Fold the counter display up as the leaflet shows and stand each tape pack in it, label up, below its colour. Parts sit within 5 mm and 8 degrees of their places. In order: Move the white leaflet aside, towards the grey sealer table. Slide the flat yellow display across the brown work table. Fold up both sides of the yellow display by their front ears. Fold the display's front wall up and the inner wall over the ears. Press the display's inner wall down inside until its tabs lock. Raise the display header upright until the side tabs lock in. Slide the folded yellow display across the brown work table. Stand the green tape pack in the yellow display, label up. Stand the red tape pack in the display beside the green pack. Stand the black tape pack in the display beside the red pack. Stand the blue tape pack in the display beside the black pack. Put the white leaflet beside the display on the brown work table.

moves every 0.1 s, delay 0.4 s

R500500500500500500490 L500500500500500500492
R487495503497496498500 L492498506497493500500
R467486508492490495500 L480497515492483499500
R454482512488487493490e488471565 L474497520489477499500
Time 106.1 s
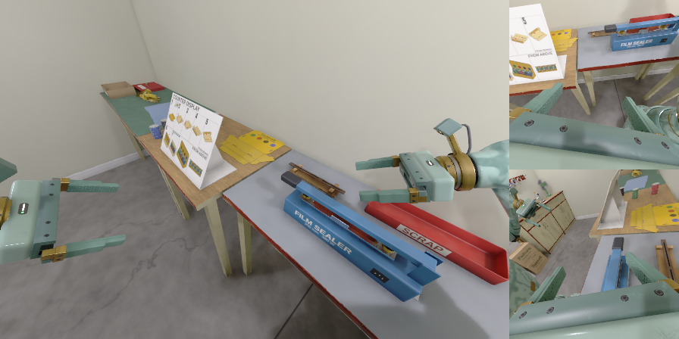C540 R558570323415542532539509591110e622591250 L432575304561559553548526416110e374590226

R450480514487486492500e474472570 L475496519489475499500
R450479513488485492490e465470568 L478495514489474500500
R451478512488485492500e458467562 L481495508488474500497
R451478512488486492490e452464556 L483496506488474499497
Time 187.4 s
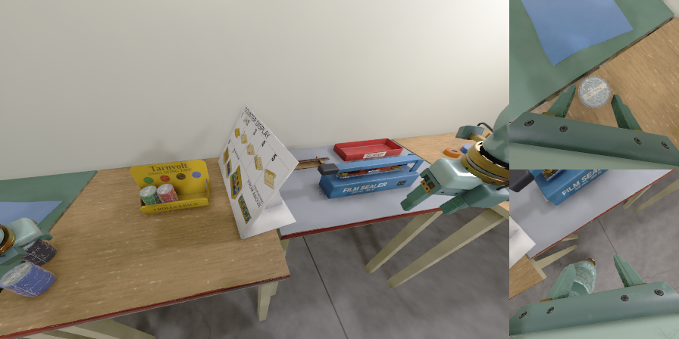C540 R592580310502598517599500488070e637542247 L351615306455583534560500580066e361551219

L500500500500500500495
hold
L500500499500500500495
hold
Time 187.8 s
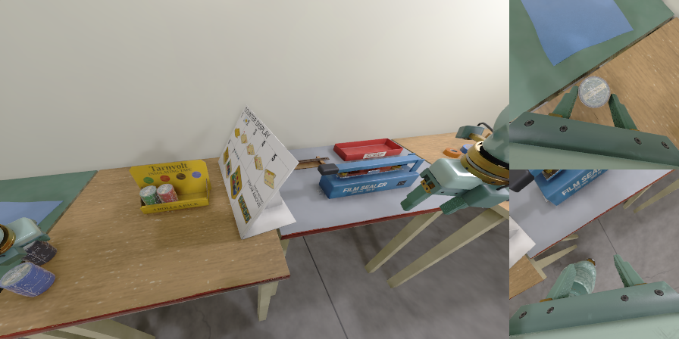C540 R592580310502598517599500488070e637542247 L351615306455583534560500580056e361551219

hold
hold
hold
hold
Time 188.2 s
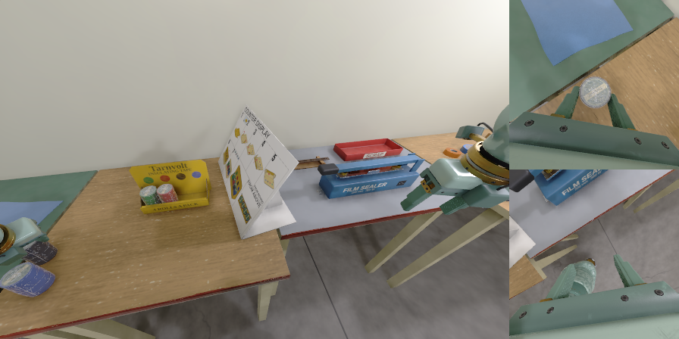C540 R592580310502598517599500488070e637542247 L351615306455583534560500580052e361551219

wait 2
L500478499
L501456500
L507452503
L515461508
L528475515
L539488521501501500500
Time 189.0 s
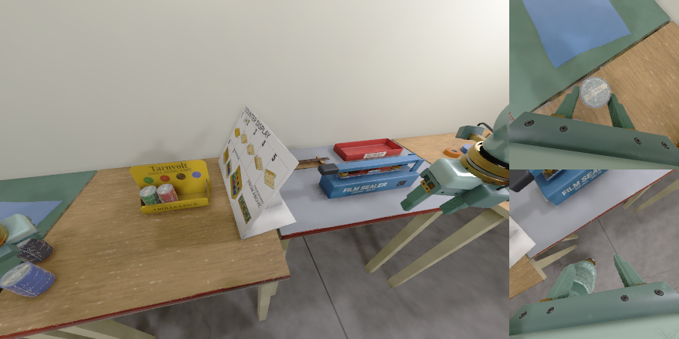C540 R592580310502598517599500488070e637542247 L351612306455583534560500580052e362551218

L545495523
L547498523500502500500
L548498524e505483548
L548498524500501500500
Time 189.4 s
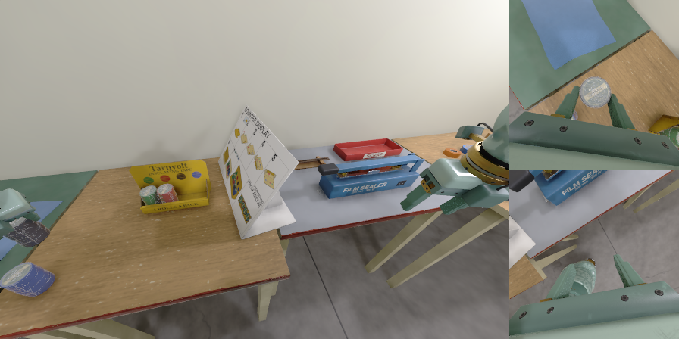C540 R592580310502598517599500488070e637542247 L360595310455583534560500580052e361549222

L547497524500501500500
L548499523
L548498524501502500500
L548498524
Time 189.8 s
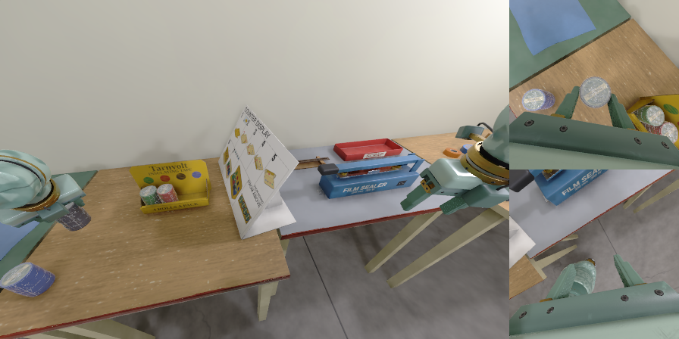C540 R592580310502598517599500488070e637542247 L381594321455582535562500579052e362543241

L548498523e531486544
L547498523500502499500e534486540
L547498523
L547499523
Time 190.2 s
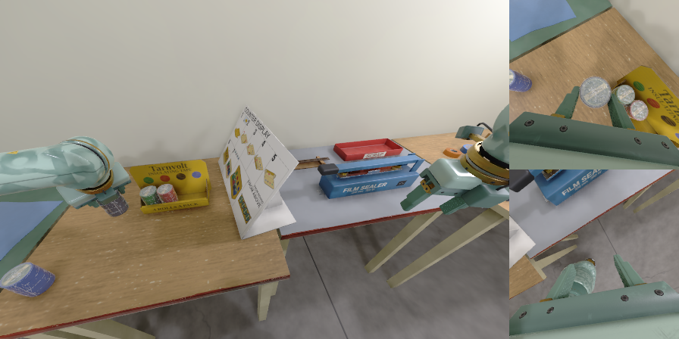C540 R592580310502598517599500488070e637542247 L402594331455582536563501578052e371536263

L547498523501501500500
L543498521501502500500
L526498512
L508499503
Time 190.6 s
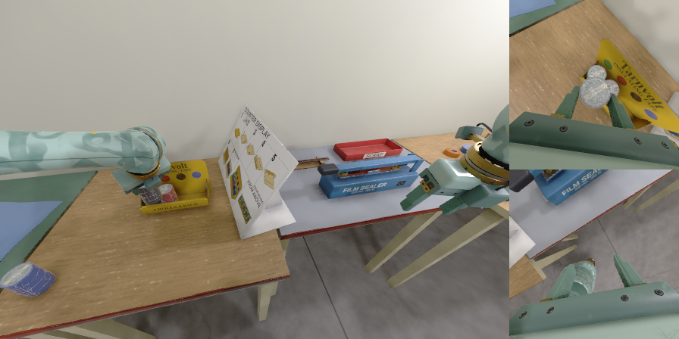C540 R592580310502598517599500488070e637542247 L423594342456583536564501577052e386531282

hold
hold
hold
hold
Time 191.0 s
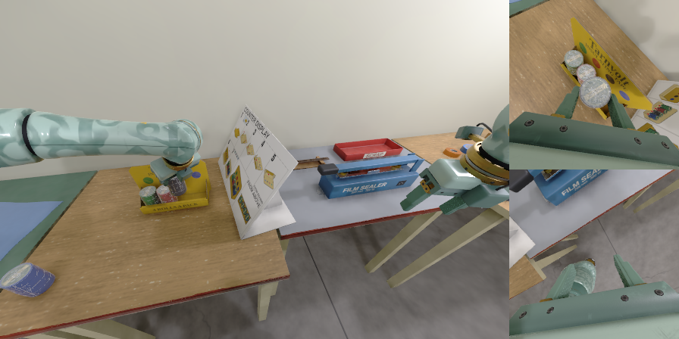C540 R592580310502598517599500488070e636542247 L437593349457582537565501576052e401530293

L497512513
L495525524
L496533518
L497534507
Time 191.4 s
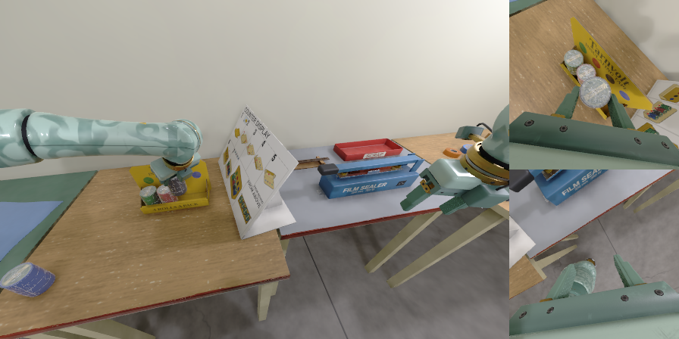C540 R592580310502598517599500488070e637542247 L438593349457582537566500575052e401530293

L498529501
L499522500
L500515500
L500510499
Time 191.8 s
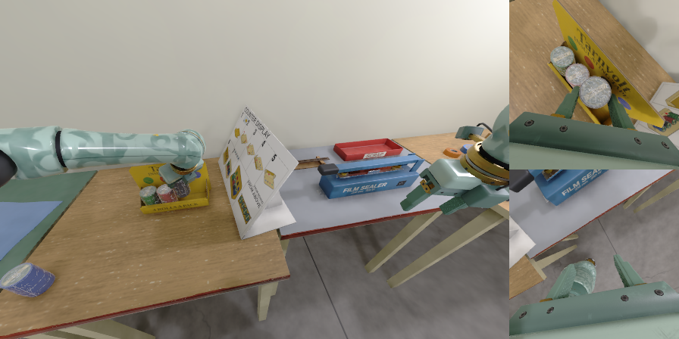C540 R592580310502598517599500488070e637542247 L436605356457582537565501576052e403537295

L500504499
hold
hold
L500500500500500500510
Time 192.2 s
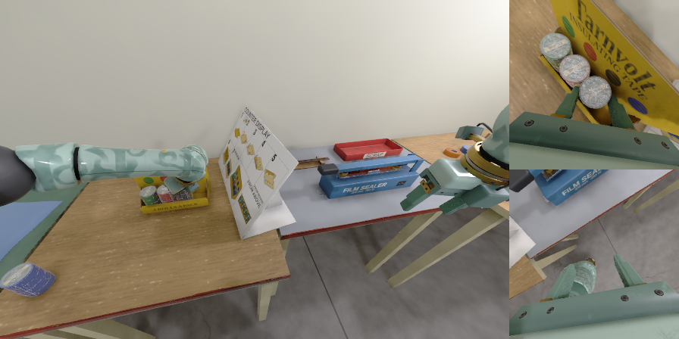C540 R592580310502598517599500488070e637542247 L436614357457582537566500576052e404544296

L500499499500500500504
L501497499
L503484497
L506470494
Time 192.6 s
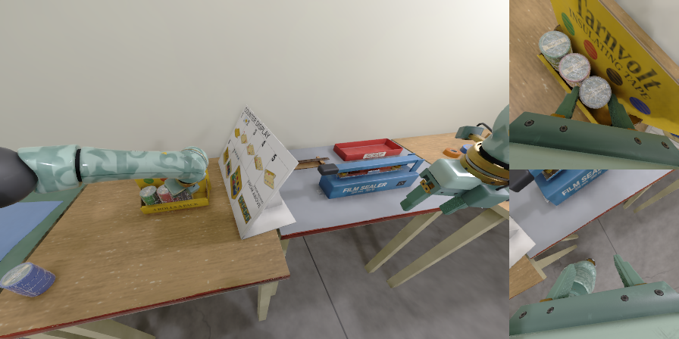C540 R592580310502598517599500488070e637542247 L436615357457582537566500575052e404545296

L508458492
L507453489500500500508
L495464484500502500500
L479481478499505500513
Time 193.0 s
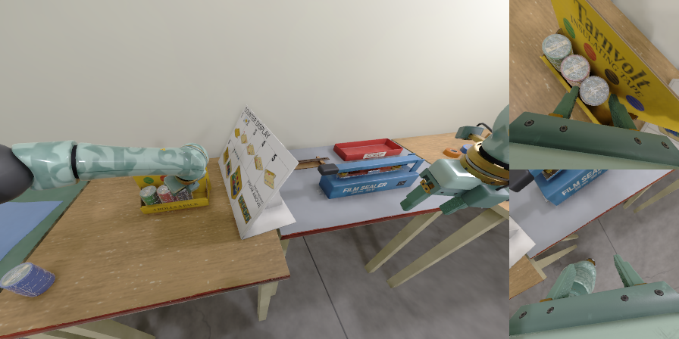C540 R592580310502598517599500488070e637542247 L437610356457582537566500575056e404543296

L465495473499507500500
L457503469500508500500
L456505467500508500500
L457505466499507500500
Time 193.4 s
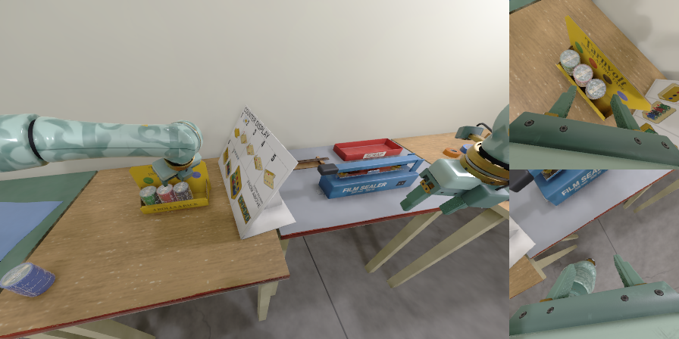C540 R592580310502598517599500488070e636542247 L436594350458582539568500574071e401532293

L457505466499507501500
L457506466500507501500
L458506464500507500500
L459505464499507500500
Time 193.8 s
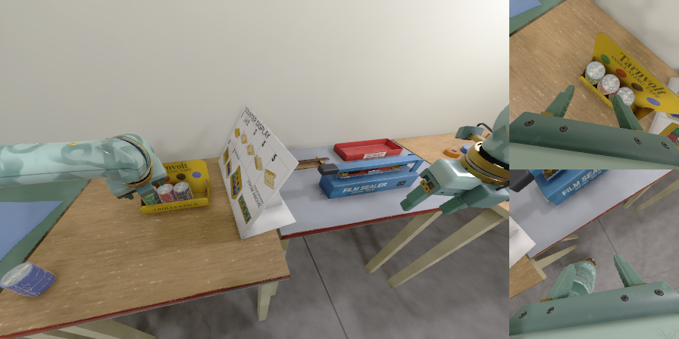C540 R592580310502598517599500488070e637542247 L421594338463582543575499566070e381534277

L459504464499507500500
L460504463500507500500
L461505461500506501500e502519424
L463505459499506501500e510522426
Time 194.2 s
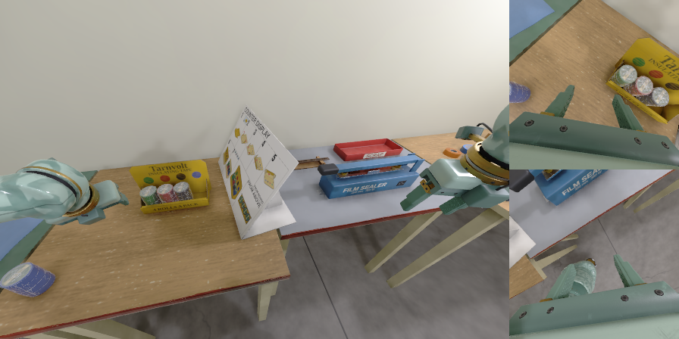C540 R592580310502598517599500488070e637542247 L402597323468582547582500557070e365542251

L467505457499507500500e519522427
L470505455500508500500e527518429
L472505455500507500500e532516438
L475504459499506500500e531512450
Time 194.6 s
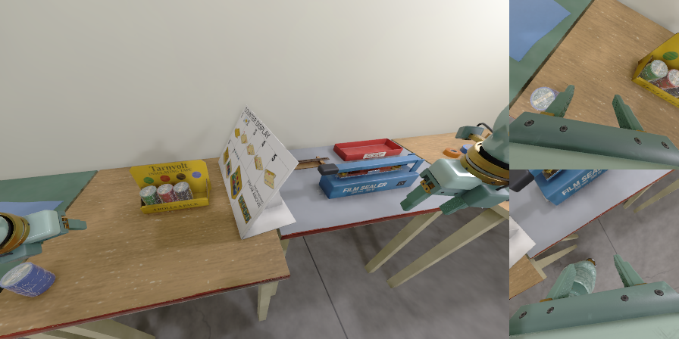C540 R592580310502598517599500488070e637542247 L383599304473582550589500546070e362549218

L485502476
L495501492
hold
hold
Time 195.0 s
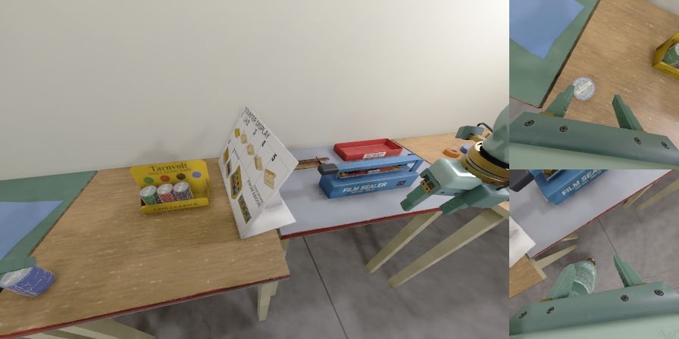C540 R592580310502598517599500488070e637542247 L371601288479582553593500538070e373558187

L497518507
L495533514500501500496e492509516
L495530515e492509516
L496520511e494505511
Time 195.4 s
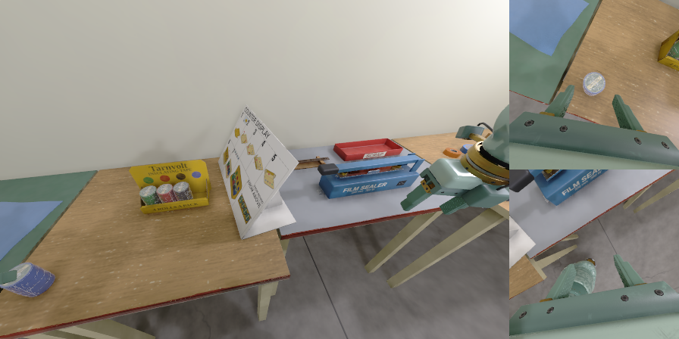C540 R592580310502598517599500488070e637542247 L367601281480582553594500535070e378559180

L498509505e497503507
L500502501
hold
hold
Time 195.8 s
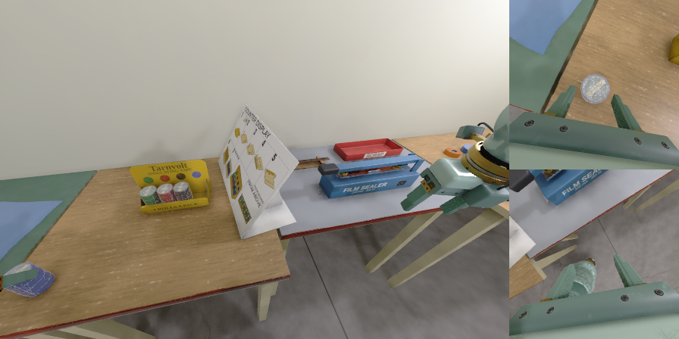C540 R592580310502598517599500488070e637542247 L365613286481583553594500534066e375562184

L500499500500500500495
hold
L500500500500500500495
L500500500500500500495
L500500500500500500495
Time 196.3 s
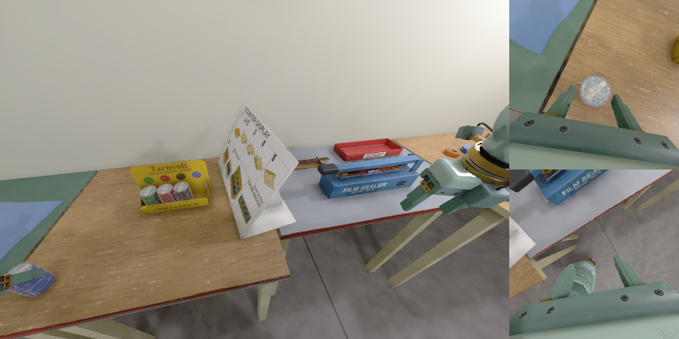C540 R592580310502598517599500488070e637542247 L365614287481582553594500534066e374563186

L500500499500500500495
L500500499500500500495
L500499500500500500495
hold
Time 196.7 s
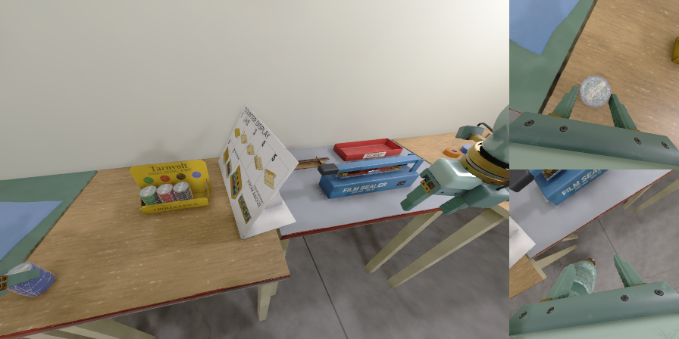C540 R592580310502598517599500488070e637542247 L365614287481583553594500534056e374563186

hold
hold
hold
L500500500500500501505
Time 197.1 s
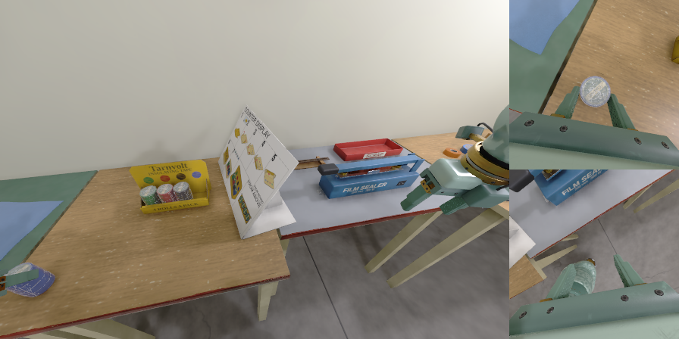C540 R592580310502598517599500488070e637542247 L365614287481583553594500534052e374563186

L500496500
L501477499e500496498
L502457500e498491501
L506454505500499500500e493488507
L512462512500498500500e488488516
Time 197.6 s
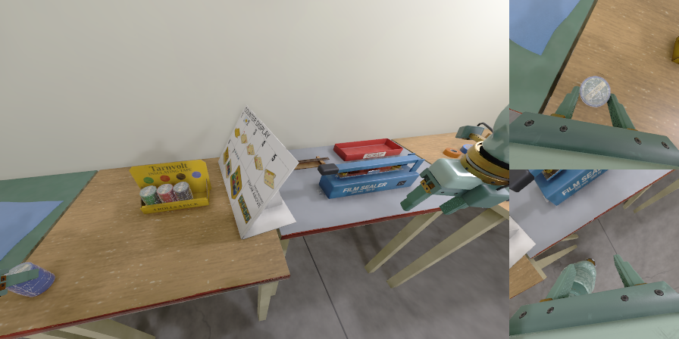C540 R592580310502598517599500488070e637542247 L365614288480582553594501534051e374562186

L521476523501497500500
L530489532501496500500
L535496536500495500500
L538498536500496500500
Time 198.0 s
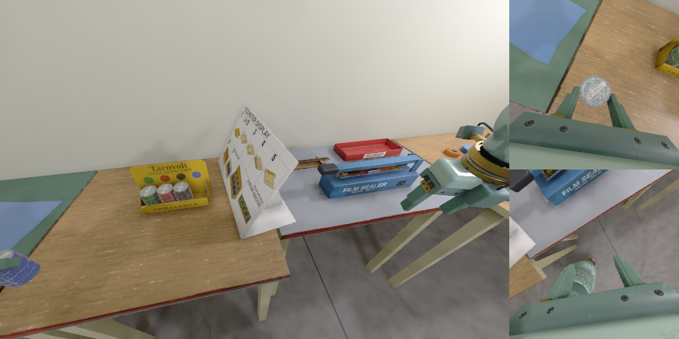C540 R592580310502598517599500488070e637542247 L367598289480583553594501535051e373559187

L540498535501496500500
L541498533501495500500
L542498531501495499500
L543498530501496499500e509486567
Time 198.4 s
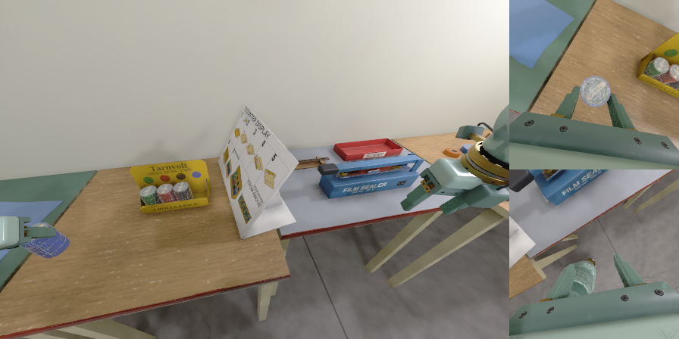C540 R592580310502598517599500488070e637542247 L378593301477583551592501540051e364552205

L543498530500496500500e516482568
L543498530500495500500e522483565
L544498529501495500500
L544498528501496500500
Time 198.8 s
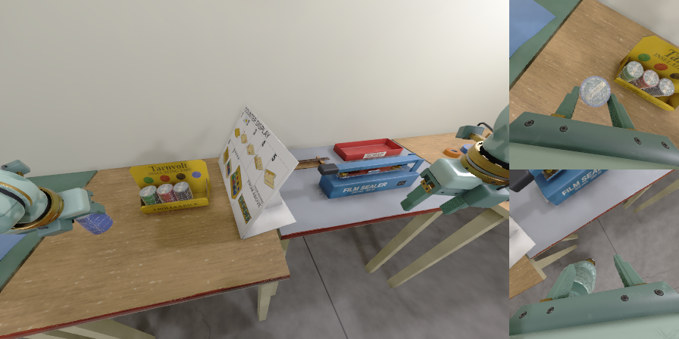C540 R592580310502598517599500488070e637542247 L399593317473582550588500547051e361545235

L544498527500496499500
L545498527500495499500
L545498527501495500500
L545498527501496500500
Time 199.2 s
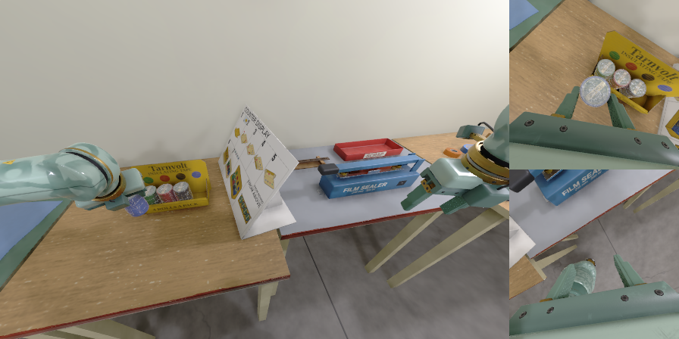C540 R592580310502598517599500488070e637542247 L418593330469582548584501554051e371538264

L545498526501496500500
L541498523501496500500
L525499514500497500500
L508499504500499499500
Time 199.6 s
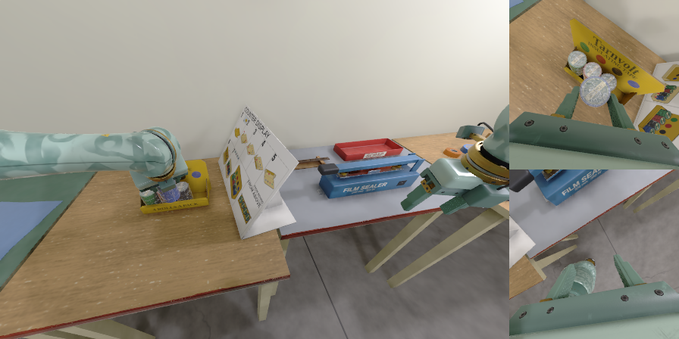C540 R592580310502598517599500488070e637542247 L437592343465582545580501560051e389534285

hold
hold
hold
hold
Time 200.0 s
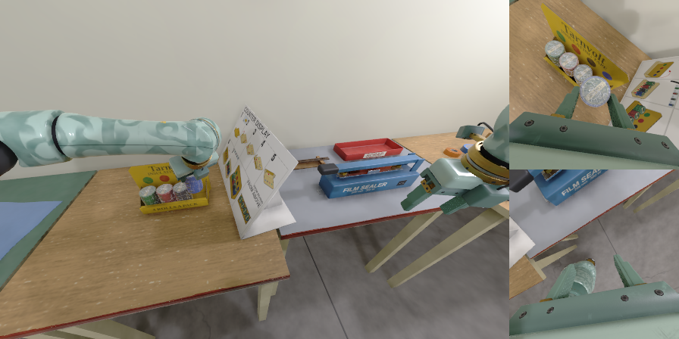C540 R592580310502598517599500488070e636542247 L451592351463582543576501565051e407532296

L497513513500501501500
L495526524500502500500
L496534519
L498535508501501500500
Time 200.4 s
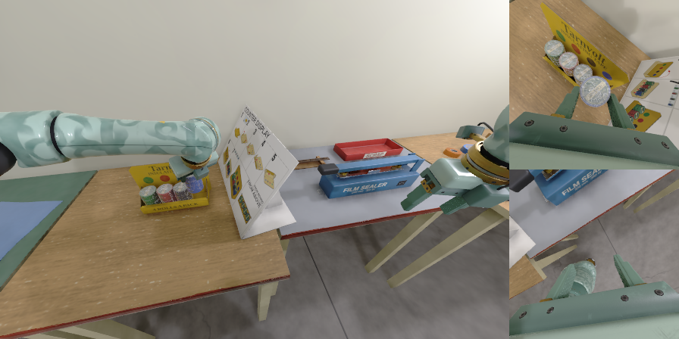C540 R592580310502598517599500488070e637542247 L451592351464583543576500564051e407532296

L499529501
L499522499
L499516500
L500510500
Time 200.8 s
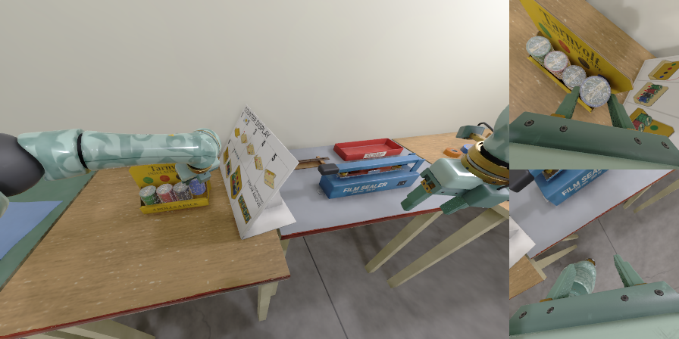C540 R592580310502598517599500488070e637542247 L450602358464583543577501563051e409540298

hold
hold
L500501499
hold
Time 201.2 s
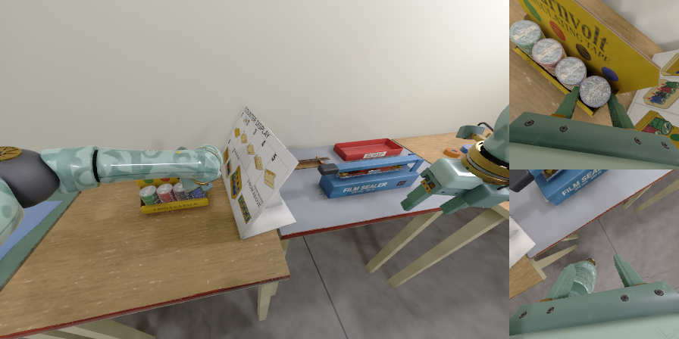C540 R592580310502598517599500488070e637542247 L450613358464582544578500563051e410547299

R497499502501500501500 L500501499500500500510
R481495514504498504500 L500500499500500500504
R464491527507496507497 L500498499
R456490533508496509500 L502485497
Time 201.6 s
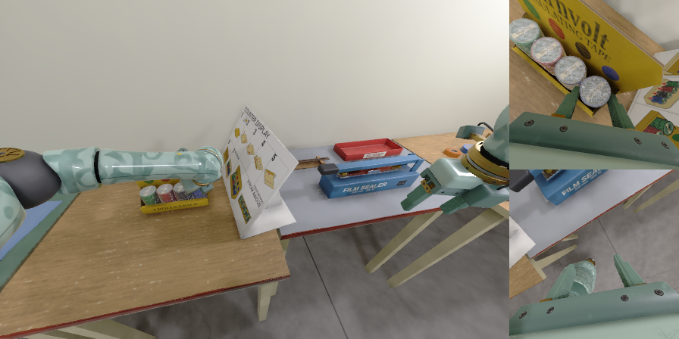C540 R592580310502598517599500488070e637542247 L450613359464582544578500563051e410548299

R455489533509496510500 L505470493
R456488532510496510500 L507457490
R456488532510496510500 L506452488499500500504e498466496
R455488533510496510500 L494460482498501499500
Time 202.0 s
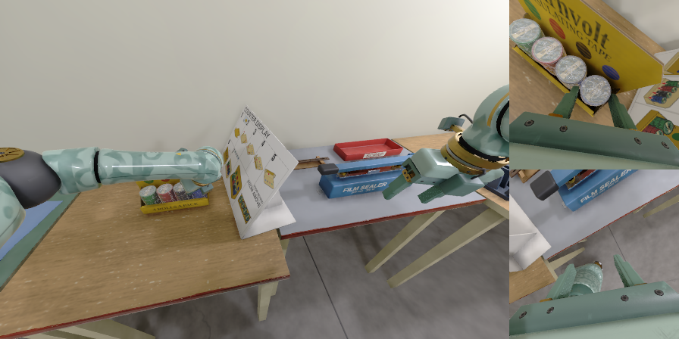C540 R582577318494597524599508492067e635540253 L450613358464582544578500563055e410548299

R454488533510495510497e484494528 L479472476498503499500
R454488532510495510500e482495527 L466482471497504498500
R455487532510496510500 L459488467496505498500
R455487532510496510500 L456490466496506498500
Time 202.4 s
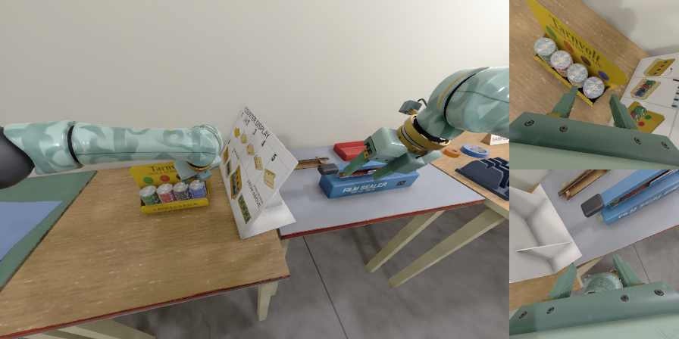C540 R565573331481592534598521499067e630536267 L452597354464582544578500563059e409537298

R455488532510496510497 L456491466496505499504
R456488532510496510500 L457491466496505499500
R456487532510496510500 L457491466495505498500
R456486532510496510500e473504524 L456491466495505498500
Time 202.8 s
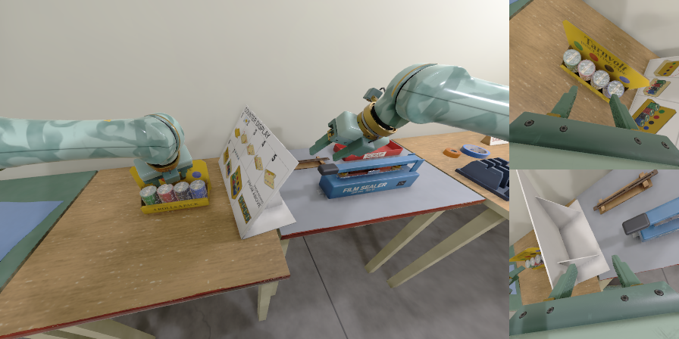C540 R543568347464581545593535510064e622534279 L437587340470585543583500556059e392531287

R460487529509496509500 L456491466496506498500
R476492518506498506500 L456491465496506498500
R492497506 L457490465496505499504
L458490465496505499500
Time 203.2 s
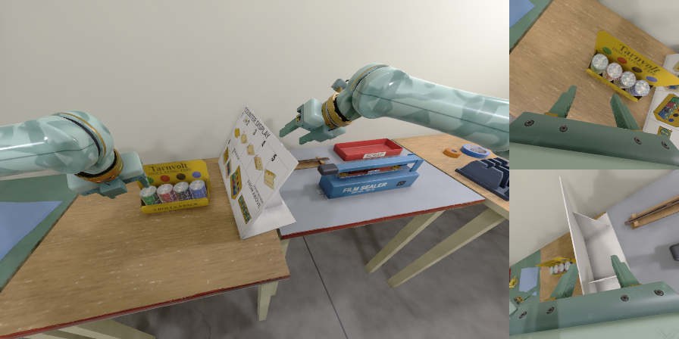C540 R523563362450569553586546522061e611537291 L418583326476588540587501549063e373534266

R501499499 L457491465496505498500
L456491466496505498500
L456491466496505499500
L457491466496505499500e506520461
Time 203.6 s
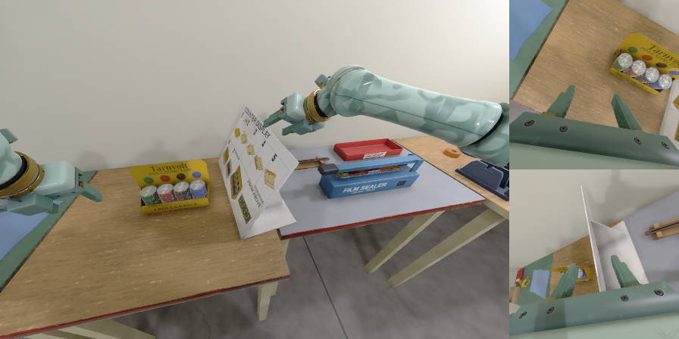C540 R515560368444561556582550527061e604538297 L402579313481591538591501542067e363540240

L461492469496505498503e506518470
L475495481497503499500
L491498493
hold
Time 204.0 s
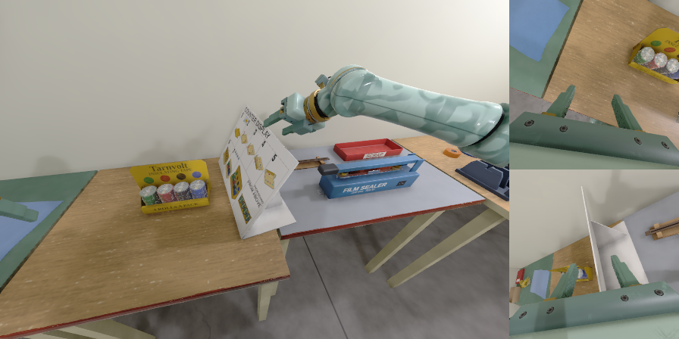C540 R515560368444561556582550527061e604538297 L380575296487593534594500534067e362548217

hold
L499500499
hold
hold
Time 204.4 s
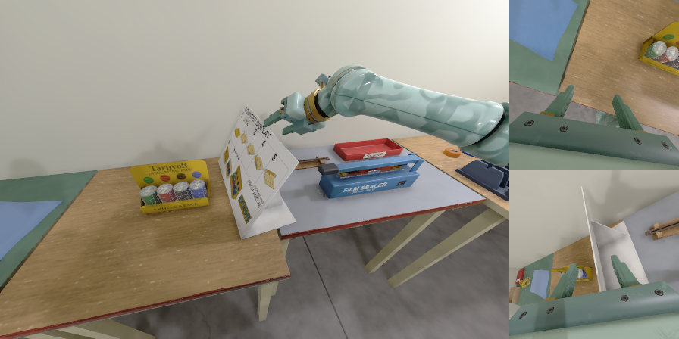C540 R515560368444561556582550527061e604538297 L372573290490594532595500530070e363553208

hold
R487515511500499500487
R476528521500499500483
R480522517500500500500
R492508507
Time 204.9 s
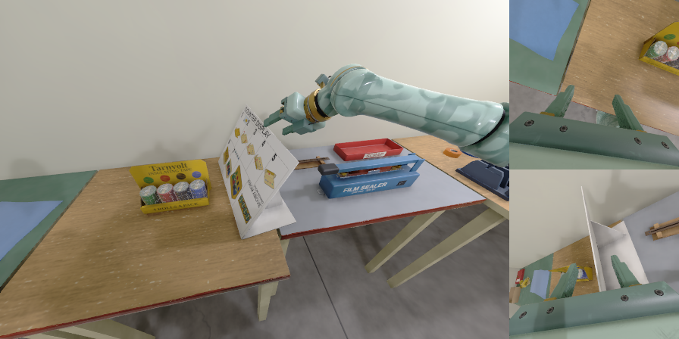C540 R515560368444561556582550527061e604538297 L372573289490594532595500530070e363553208

hold
hold
hold
R499500500500500500460
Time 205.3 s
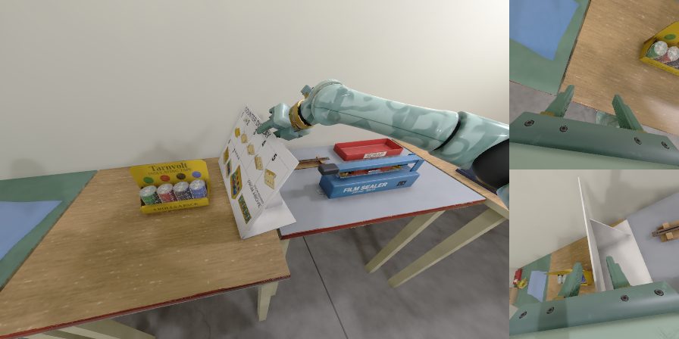C540 R508568374444561555582550528044e597542301 L372573289490594532595500530070e364553208

R500499500500500500460
R500499499500500500460
R500499499500500500489
hold
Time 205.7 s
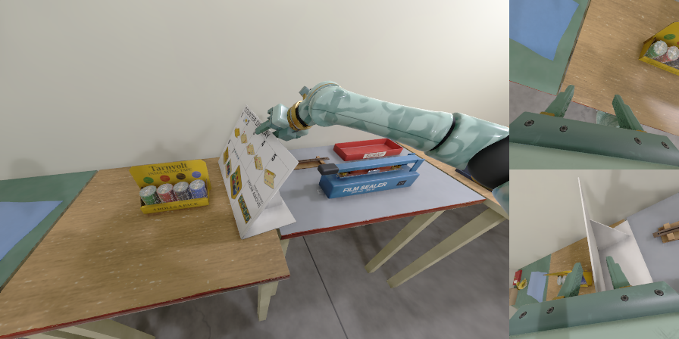C540 R507568375444561556582550528044e597542302 L372573289490594532595500530070e363553208

hold
hold
R500500500
hold
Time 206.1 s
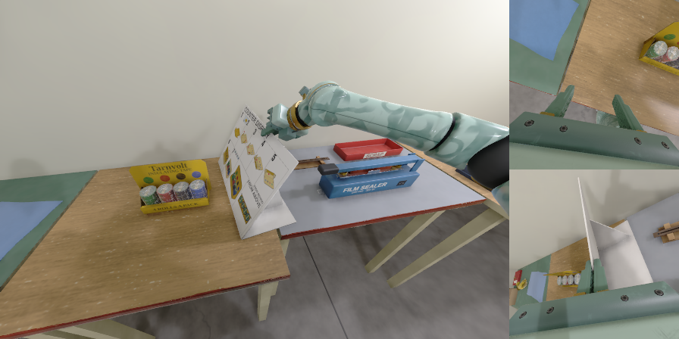C540 R507568375444561556582550528002e596542302 L372573289490594532595500530070e363553208

hold
R504487496500499500500
R511476492500496500500
R522473484501492501500
R532477476501490501500
R536481470501487501500
R534483467501485501500
R528485462501484501500e530502473
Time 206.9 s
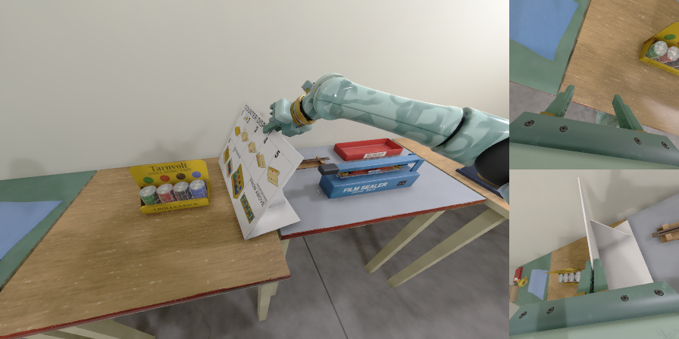C540 R510564373443562553582549530003e598540300 L372573289490594532595500530070e363553208

R522486457501483502500e526501474
R513489452501481502500
R504493450501480501500
R492497454501479501500
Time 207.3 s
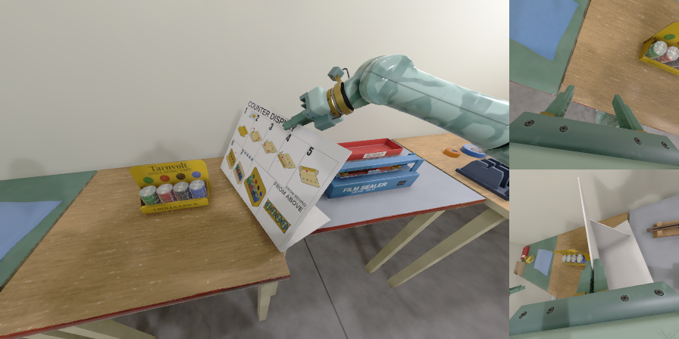C540 R524556360433563541574550545003e612540291 L372573289490594532595500530070e363553208

R482499459500478501500
R474500465500478501500
R468502471500478501500e479513523
R462503477500479501500e467522532
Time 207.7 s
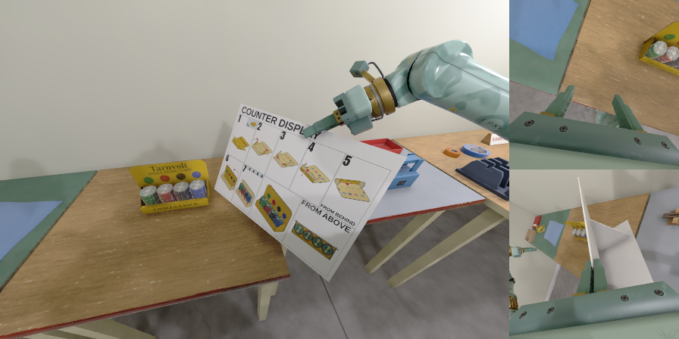C540 R530552340424562520558550565003e621541282 L372573290490594532595500530070e363553208

R458503484500479501500e458525535
R455504489500480502500e449525535
R453504493499482502500e443525531
R452504496499484501500e438525525
